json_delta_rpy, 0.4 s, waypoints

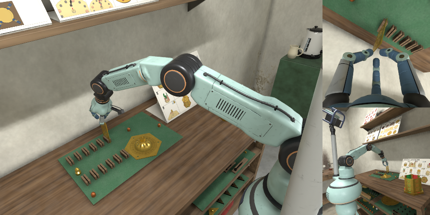R 755 185 960, 43 -1 -90, 0 100 -1, 18, tips 0 -17 147, 15 9 147, -15 9 147. Base. Camera -62 533 1587, 61 -55 -57, -69 -72 -5

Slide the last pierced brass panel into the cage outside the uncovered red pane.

{"arm": {"position": {"x": 0.8, "y": -1.8, "z": -6.8}, "rotation": {"roll": 0.6, "pitch": 0.0, "yaw": -0.8}, "thumb": {"thumb_x": 0.0, "thumb_y": -0.6, "thumb_z": 0.0}, "index": {"index_x": 0.1, "index_y": 0.0, "index_z": 0.0}, "middle": {"middle_x": -0.1, "middle_y": 0.0, "middle_z": 0.0}}, "base": {"forward": 0.1, "left": -0.1, "turn_left": 0.0}}
